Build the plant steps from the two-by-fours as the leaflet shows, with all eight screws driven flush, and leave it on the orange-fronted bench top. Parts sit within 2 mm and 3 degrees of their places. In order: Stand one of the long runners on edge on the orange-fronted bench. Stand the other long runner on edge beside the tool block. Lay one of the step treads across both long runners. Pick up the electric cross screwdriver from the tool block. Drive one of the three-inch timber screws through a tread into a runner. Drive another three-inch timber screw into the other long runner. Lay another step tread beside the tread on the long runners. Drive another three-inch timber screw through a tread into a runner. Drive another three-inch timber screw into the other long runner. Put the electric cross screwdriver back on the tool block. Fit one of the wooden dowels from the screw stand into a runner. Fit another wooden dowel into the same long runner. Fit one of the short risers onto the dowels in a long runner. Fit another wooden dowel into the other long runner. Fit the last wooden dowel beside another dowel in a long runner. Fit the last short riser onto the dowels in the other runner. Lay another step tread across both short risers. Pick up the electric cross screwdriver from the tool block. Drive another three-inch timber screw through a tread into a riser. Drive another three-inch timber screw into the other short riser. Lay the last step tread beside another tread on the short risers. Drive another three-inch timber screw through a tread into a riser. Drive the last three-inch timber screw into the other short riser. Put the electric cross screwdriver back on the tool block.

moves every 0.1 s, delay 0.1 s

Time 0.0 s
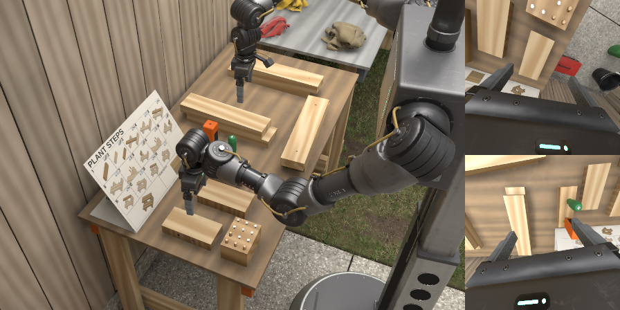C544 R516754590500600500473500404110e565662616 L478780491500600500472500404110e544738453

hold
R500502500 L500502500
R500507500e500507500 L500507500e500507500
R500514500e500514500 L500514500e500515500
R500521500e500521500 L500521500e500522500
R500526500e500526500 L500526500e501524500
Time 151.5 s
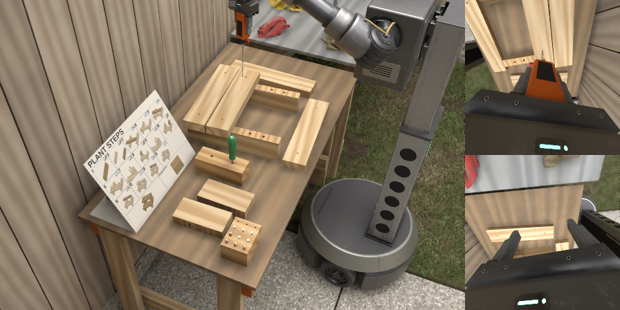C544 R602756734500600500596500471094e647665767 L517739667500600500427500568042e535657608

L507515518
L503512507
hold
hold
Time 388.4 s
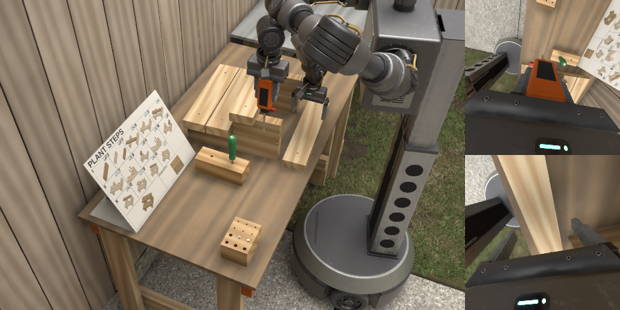C544 R579806618500600500408500539110e547705659 L530723539499600500408499540042e559643485

R501519499
hold
hold
hold
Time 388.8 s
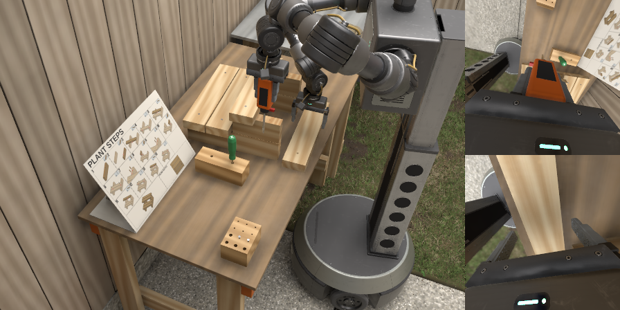C544 R580814617500600500407500536110e548714659 L530723539499600500408499540042e558643485

hold
hold
R501500500 L501499501
hold
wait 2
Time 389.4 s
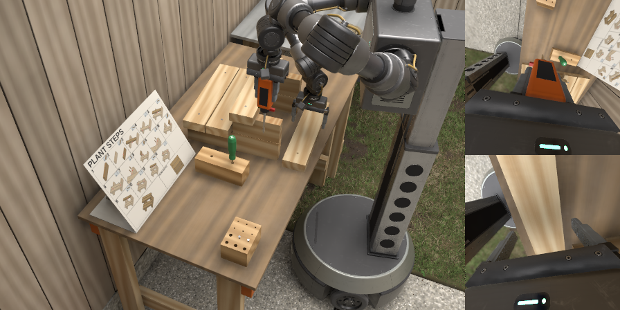C544 R580814617500600500407500536110e548714659 L530723540499600500408499540042e558643485

R500515501
R501529502
R501534503e507535509 L500499501
R500527502e508533511
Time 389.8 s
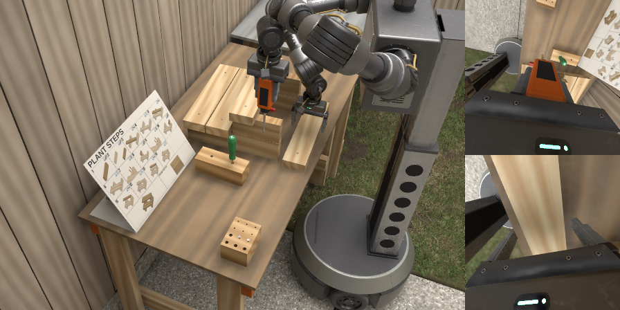C544 R580821618500600500407500536110e549719659 L530723540499600500408499540042e558643485

R500516501e506522509
R501506500500500500500
hold
R501499499500500500463
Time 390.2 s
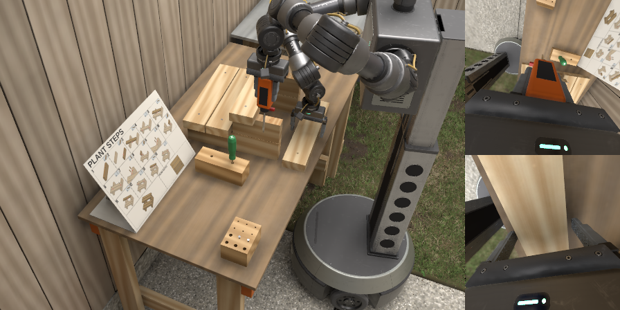C544 R580827618500600500407500536110e551727662 L530723540499600500408499540042e558643485

R500500500
hold
hold
hold
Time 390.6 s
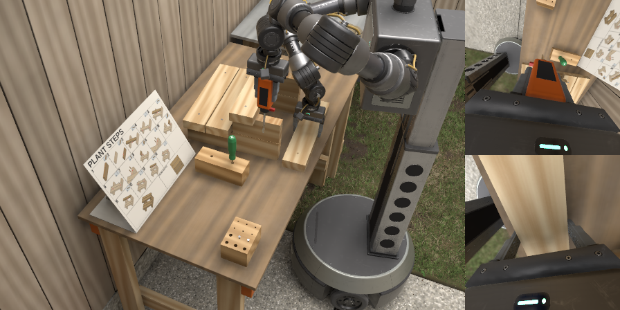C544 R580827618500600500407500536089e551727662 L530723540499600500408499540042e558643485

hold
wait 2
R500482500
R500463500
R500441499
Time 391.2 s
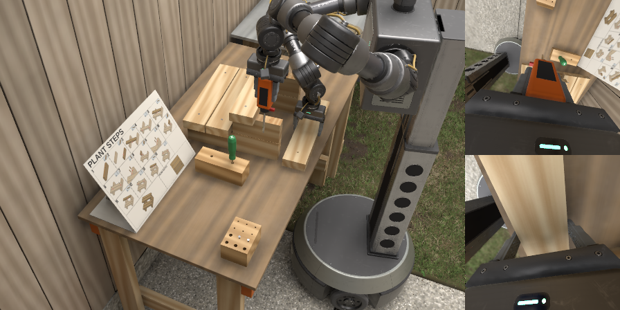C544 R580824618500600500407500537089e551726662 L530723540500600500408499540042e558643485

R500428499
R498422496
R494423492e498424495
R486430482e504430492
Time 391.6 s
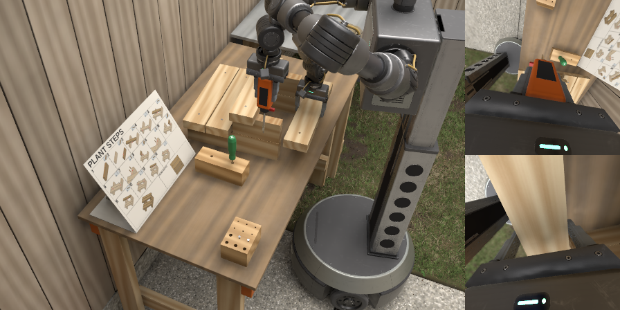C544 R580797617500600501407500537089e547705661 L530723540499600500408499540042e558643485

R477437471e507439491
R466448460499499500500e508455488
R459456458e509464485
R457459481499499501500e508468505
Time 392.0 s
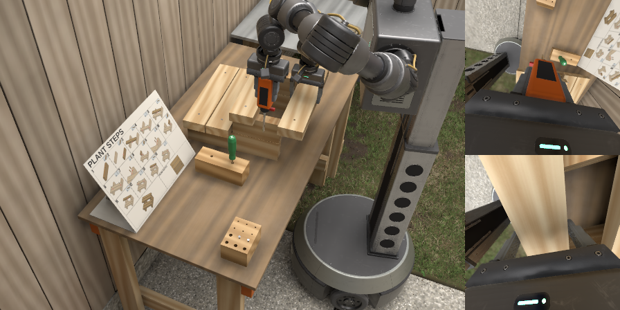C544 R570775606501600501407500536089e549682657 L530723540499600500408499540042e558643485

R461458511e509468529
R471466543e509475553
R482479558499500500500e510485562
R491503554e506502551
